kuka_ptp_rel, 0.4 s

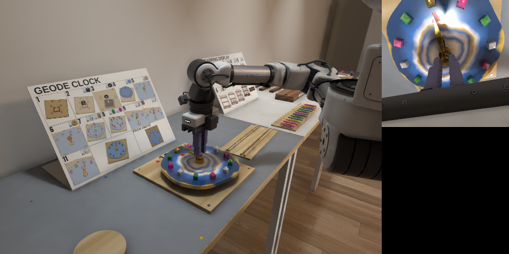R joints 58 96 -80 129 -79 94 -120, 606 42 85, 0 -1 -100, 20 -98 1, 14. Torso joints 601. Base. Camera 127 479 426, 71 -59 -38, -64 -77 1

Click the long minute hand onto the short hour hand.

PTP_REL {A1 -0.01, A2 -0.44, A3 -1.01, A4 0.16, A5 -0.94, A6 -0.51, A7 0.00}
GRIP(0.0)
